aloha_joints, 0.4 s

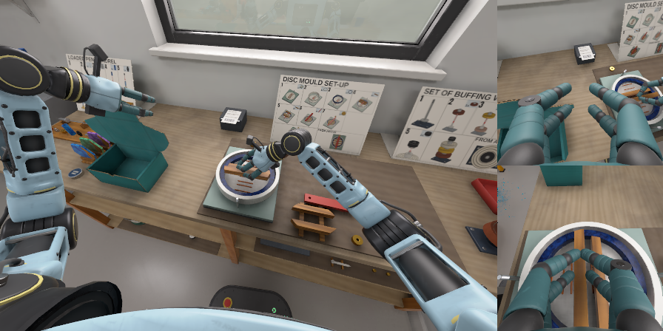R joints 48 16 -50 88 70 -70 58, 509 74 100, 9 69 -72, 99 -13 0, 0, tips 19 -6 130, 19 7 130, -19 16 131, -19 -16 131. L joints 33 46 14 116 64 -99 89, 522 351 320, 72 -27 -64, -35 -94 0, 24, tips 19 20 131, 19 -20 131, -19 -20 131, -19 20 131. Torso joints 681. Base. Camera 131 11 558, 65 8 -76, 12 -99 0
[0.568, 0.807, 0.243, 2.026, 1.123, -1.723, 1.554, 0.21, 0.019, 0.020, 0.131, 0.019, -0.020, 0.131, -0.019, -0.020, 0.131, -0.019, 0.020, 0.131, 0.839, 0.288, -0.881, 1.545, 1.223, -1.226, 1.004, 0.00, 0.019, -0.006, 0.130, 0.019, 0.007, 0.130, -0.019, 0.016, 0.131, -0.019, -0.016, 0.131, 0.681, 0.000, 0.000, 0.000]

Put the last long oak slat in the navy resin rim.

[0.568, 0.807, 0.243, 2.026, 1.123, -1.723, 1.554, 0.21, 0.019, 0.020, 0.131, 0.019, -0.020, 0.131, -0.019, -0.020, 0.131, -0.019, 0.020, 0.131, 0.824, 0.288, -0.887, 1.533, 1.216, -1.209, 0.990, 0.00, 0.019, -0.004, 0.129, 0.019, 0.004, 0.129, -0.019, 0.011, 0.129, -0.019, -0.012, 0.129, 0.681, 0.000, 0.000, 0.000]
